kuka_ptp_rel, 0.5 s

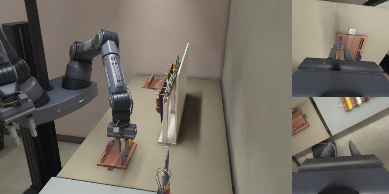R joints 5 8 -24 123 -14 28 -21, 366 -371 222, 25 0 -97, 1 -100 0, 54. L joints -27 79 -2 57 -20 55 -29, 557 -80 72, 0 0 -100, -93 -37 0, 22. Torso joints 567. Base. Camera 1155 -794 717, -51 76 -40, 83 56 0

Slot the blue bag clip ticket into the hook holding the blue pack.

L: PTP_REL {A1 0.77, A2 1.70, A3 0.05, A4 -0.34, A5 -0.01, A6 -1.40, A7 -0.28}
L: GRIP(18.9)
